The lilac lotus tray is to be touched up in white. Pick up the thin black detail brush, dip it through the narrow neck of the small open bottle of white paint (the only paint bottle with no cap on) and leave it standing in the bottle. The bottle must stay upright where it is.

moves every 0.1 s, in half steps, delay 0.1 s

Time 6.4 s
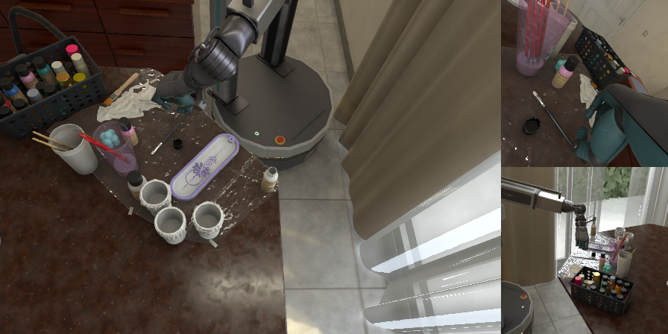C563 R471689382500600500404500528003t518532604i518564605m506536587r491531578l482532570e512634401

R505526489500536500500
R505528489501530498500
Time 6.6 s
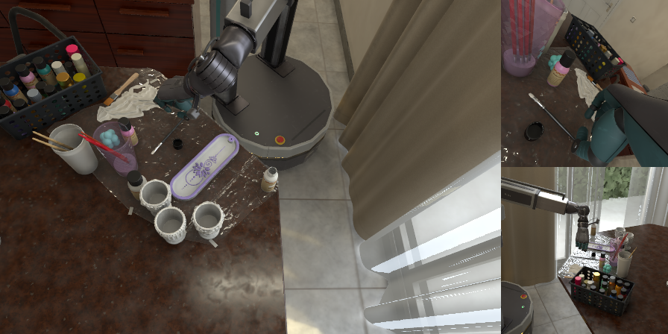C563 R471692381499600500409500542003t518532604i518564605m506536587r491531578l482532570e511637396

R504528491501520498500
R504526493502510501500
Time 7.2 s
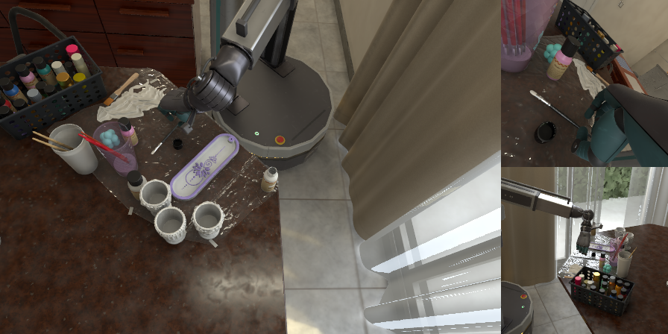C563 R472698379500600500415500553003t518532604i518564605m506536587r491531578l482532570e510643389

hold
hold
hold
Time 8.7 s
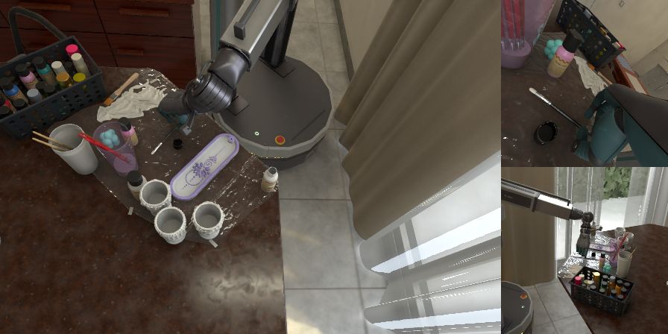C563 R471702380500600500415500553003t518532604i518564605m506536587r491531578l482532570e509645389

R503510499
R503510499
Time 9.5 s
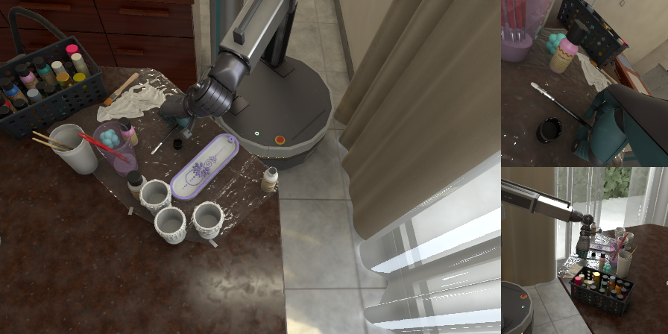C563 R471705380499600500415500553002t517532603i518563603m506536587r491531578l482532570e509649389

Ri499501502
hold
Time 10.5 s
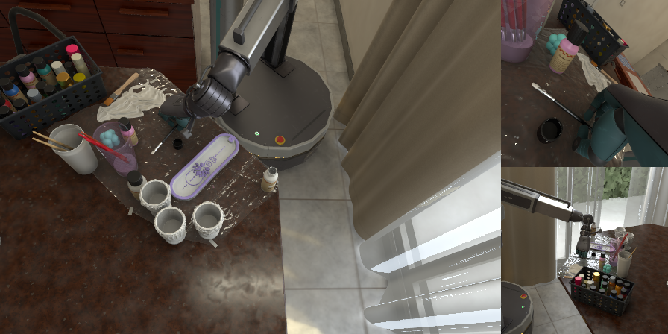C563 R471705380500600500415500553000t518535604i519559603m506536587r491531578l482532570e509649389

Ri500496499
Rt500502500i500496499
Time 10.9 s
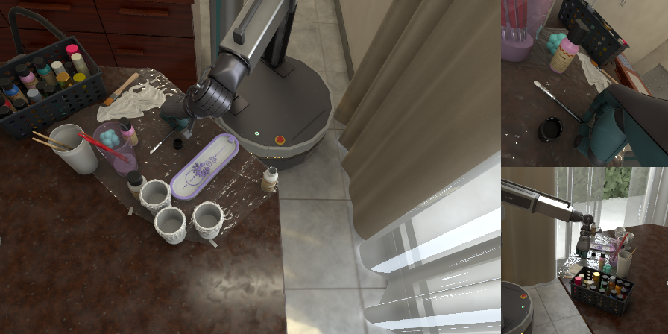C563 R471705380500600500415500553000t517538603i520554603m506536587r491531578l482532570e509649389

Rt500499500i500499500
Rt500501499i500497498m500499498r500500498l501500499
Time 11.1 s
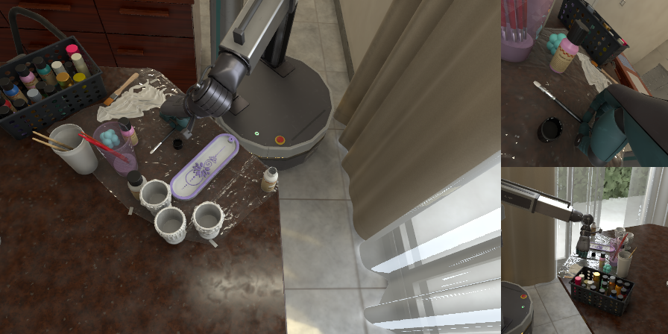C563 R471705380500600500415500553000t517539604i520554603m506536587r491531578l482532570e509649389

R502494501t501502498m500498496r500499496l501499496
R502488501t501503499i501496498m500498496l502499496
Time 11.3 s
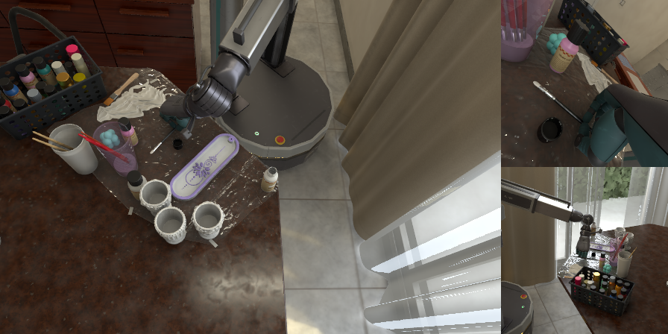C563 R471705380500600500415500553000t517539603i520553602m506536586r491531578l482532570e509649389

R503480499t501504498m500498496r500499496l502499496
R503474499t500504498m500498496r500499496l502500496
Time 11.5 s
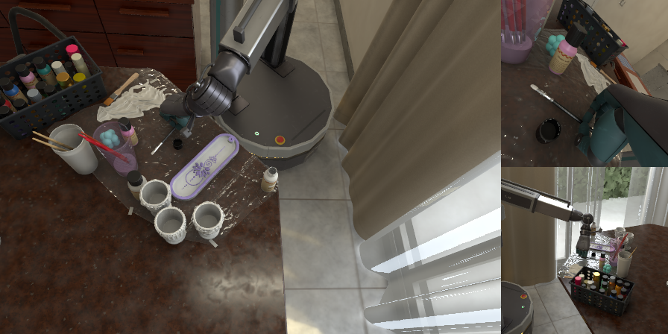C563 R471704380500600500415500553000t518539603i520553602m507535583r492530575l483531567e509648389

R503468499m500498496r500499496l501499496
R502468501m500499496r500499496l501500497
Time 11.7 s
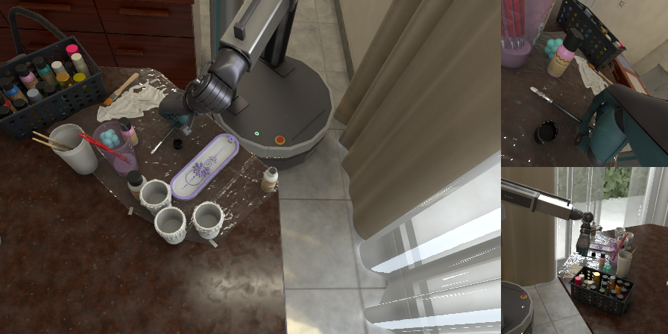C563 R471701380500600500415500553000t518539603i520552603m507533581r492530573l484531564e509646389

R500478500m500499496r500499496l500500497
hold
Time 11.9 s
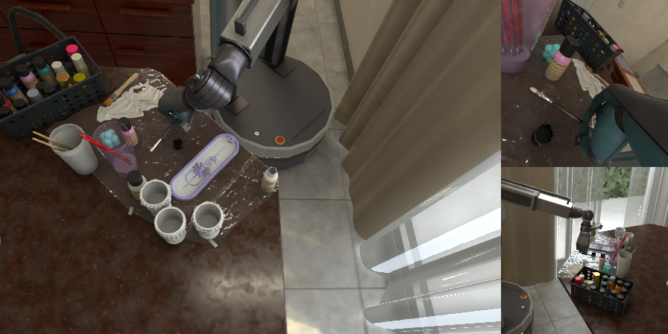C563 R471698380500600500415500553000t518539603i520553603m507533578r492529571l484530562e509643390

R503498499t500504498m500500497r500499496l500500498
hold
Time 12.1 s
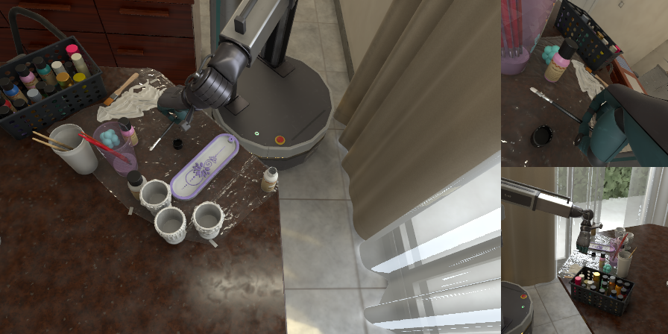C563 R471697380500600500415500553000t518539603i520553603m507532576r492529569l483531560e509642390

hold
Rm500500497r500500498
R505492494499498502500
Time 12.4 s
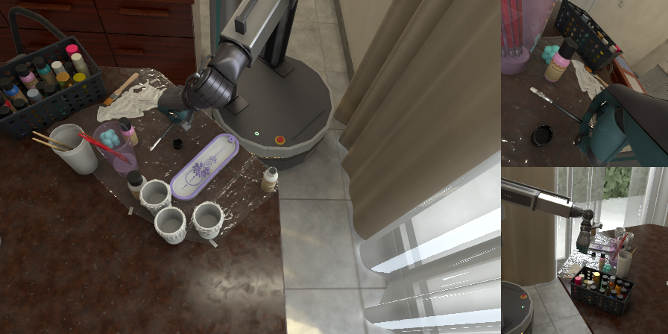C563 R471697380500600500415500553000t518539604i520553603m507532575r492528568l483530559e509642390

R510480485496492504500
R515472478494482508500
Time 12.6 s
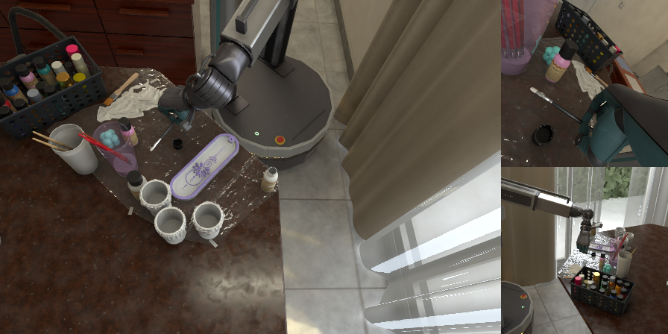C563 R471697379499600500414499552000t518539604i520553603m507532573r492528567l483530559e510642389

R520472478495472511500
R521472479495464515500
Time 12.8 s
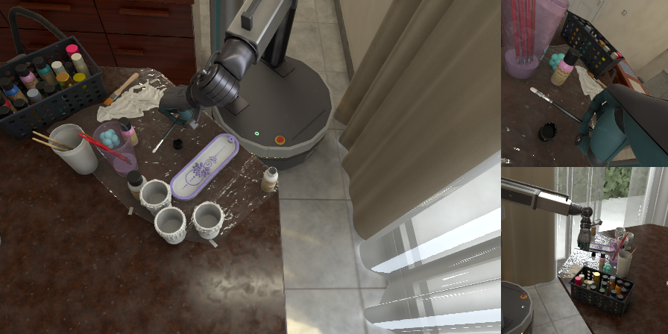C563 R473694377496600497411498545000t518539604i520553603m507532572r492528567l483530559e512640390

R521472479495456520500
R520472481496452522500
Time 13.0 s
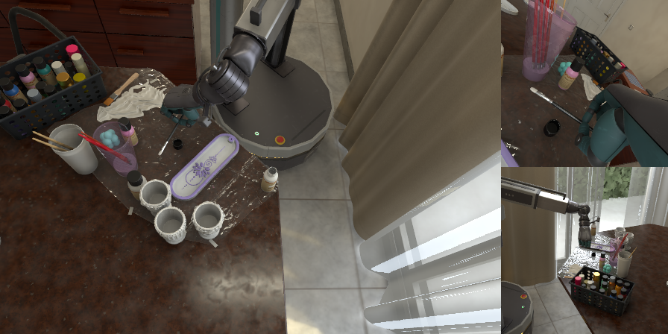C563 R475691374491599495406493532000t518539604i520553603m507532572r492528567l483530559e517638392

R522474482497448523500
R522476482497448523500
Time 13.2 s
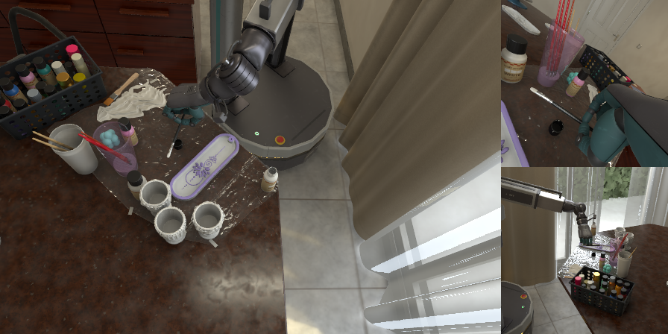C563 R476688372484598492402485515000t518539604i520553603m507532572r492528567l483530559e522638397

R522476482499448524500
R523476480501450525500
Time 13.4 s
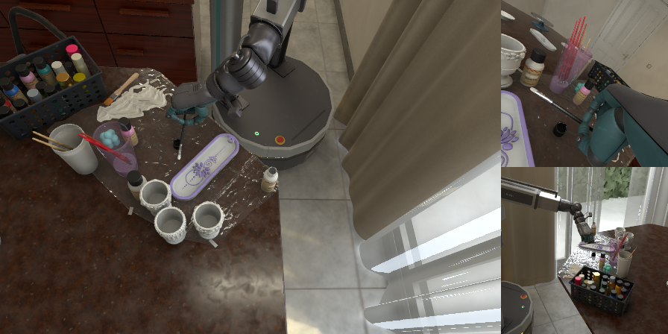C563 R478685370478597488403477496000t518539604i520553603m507532572r492528567l483530559e526638402

R525476481503450526500
R528474480503450526500
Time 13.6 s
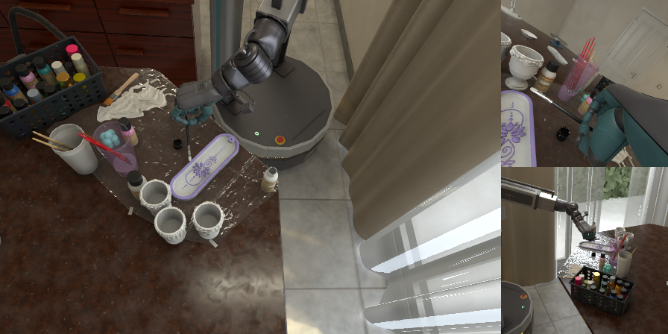C563 R480683368472595484408469478000t518539604i520553603m507532572r492528567l483530559e529638406

R528474480503448526500
R528474480505450527500
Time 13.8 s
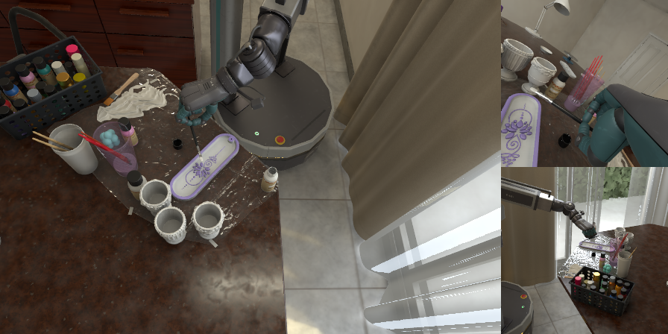C563 R483680366466592480416461462000t518539604i520553603m507532572r492528567l483530559e531639411

R528474478506450528500
R529474477506450528500
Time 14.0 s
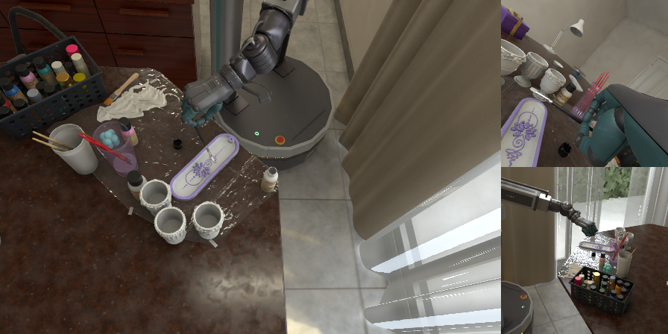C563 R485677363461589476429454446000t518539604i520553603m507532572r492528567l483530559e533639414

R529474477506450528500
R530472479505452527500
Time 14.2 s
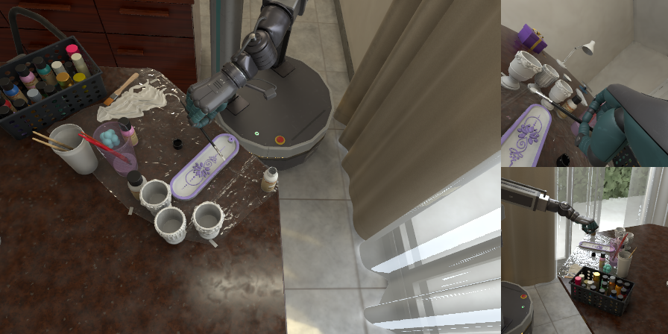C563 R488674361457585471445450433000t518539604i520553603m507532572r492528567l483530559e533639417

R530472479504454529500
R531474477505454531500
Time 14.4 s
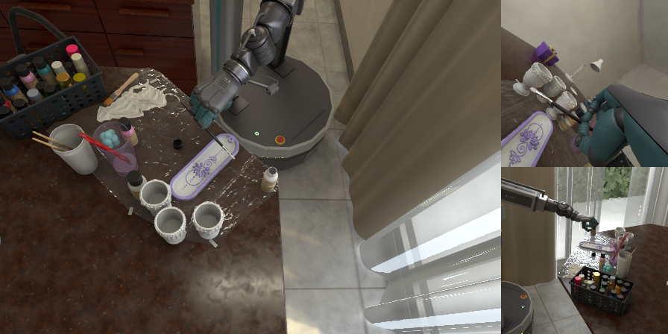C563 R491671358454582465462446424000t518539604i520553603m507532572r492528567l483530559e533638420

R532474476504452533500
R533476478502454532500
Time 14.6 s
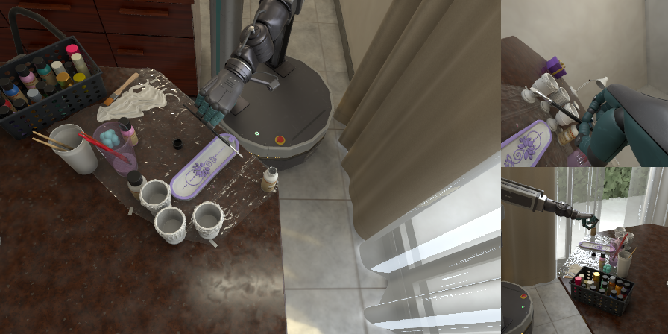C563 R494668356451577459482445418000t518539604i520553603m507532572r492528567l483530559e532638422

R532476480499456533500
R530474479496458536500
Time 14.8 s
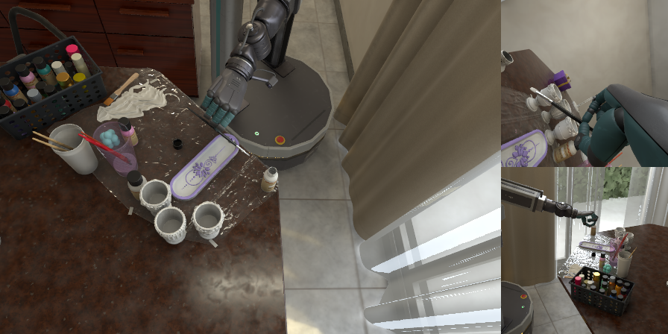C563 R498666353450571451503445417000t518539604i520553603m507532572r492528567l483530559e531637423

R531474477493460537500
R533476478493460537500
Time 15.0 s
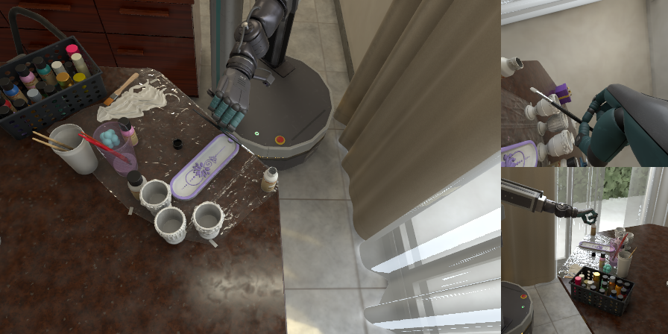C563 R501662351448563442523445419000t518539604i520553603m507532572r492528567l483530559e530637423

R533478478493458537500
R534480481493458537500
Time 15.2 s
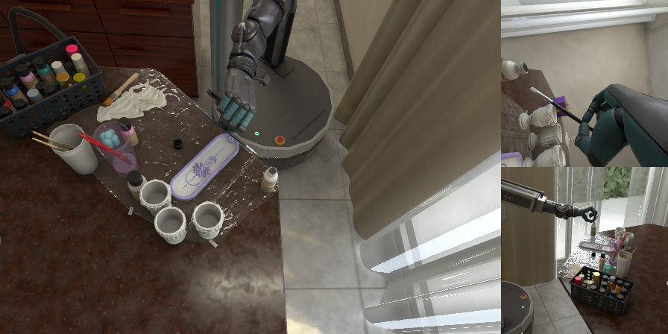C563 R504660348449555434541448425000t518539604i520553603m507532572r492528567l483530559e528638423

R534480481493458537500
R534480481492458539500
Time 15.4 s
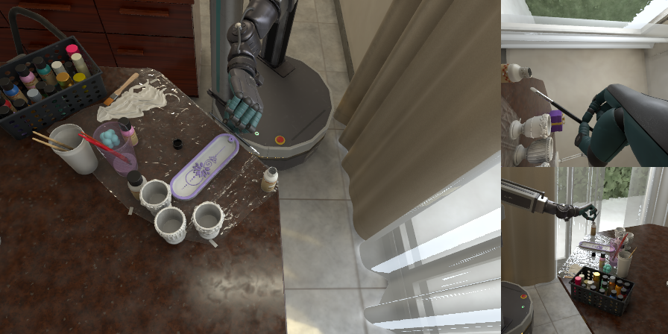C563 R508657346453547425559453434000t518539604i520553603m507532572r492528567l483530559e526638423

R532482480491458536500
R532484480491458536500
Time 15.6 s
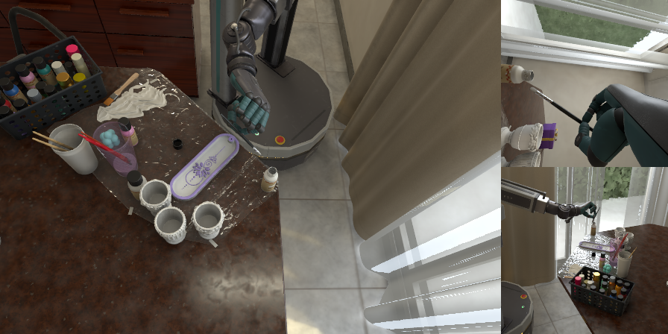C563 R512655344459538417574461445000t518539604i520553603m507532572r492528567l483530559e524637421

R532484480491456536500
R532486480492456534500
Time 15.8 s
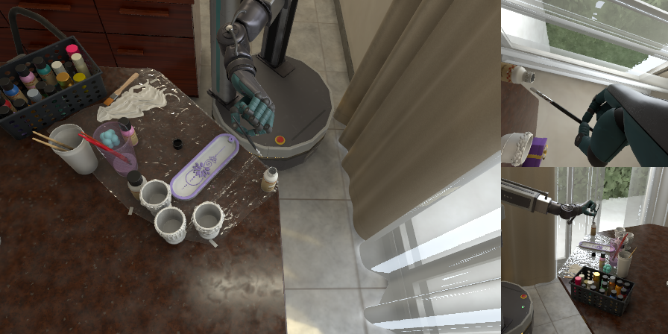C563 R515653342467531411586471458000t518539604i520553603m507532572r492528567l483530559e521637419

R532488480491456531500
R534488481492456530500
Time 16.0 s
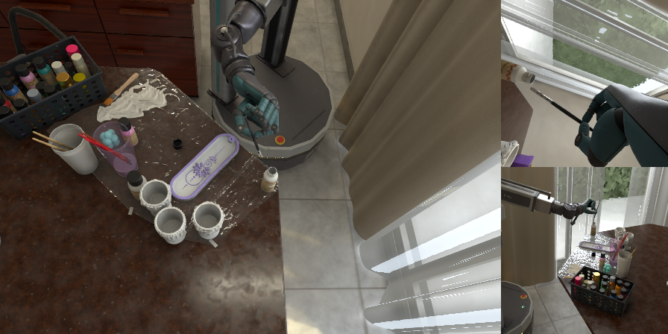C563 R519651340478525406594481473000t518539604i520553603m507532572r492528567l483530559e517636415

R534488481493460528500
R536490482494466522500
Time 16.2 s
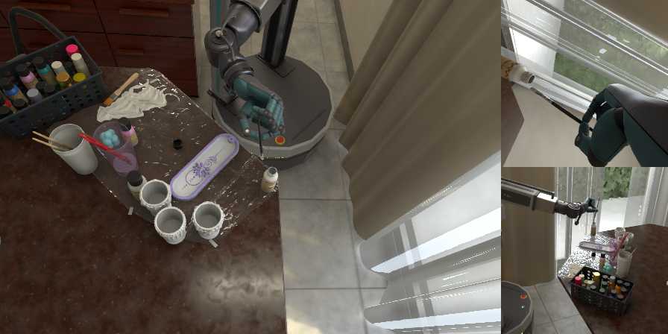C563 R523650338491520403599491489000t518539604i520553603m507532572r492528567l483530559e514635411

R536494482495470515500
R537496485496476512500
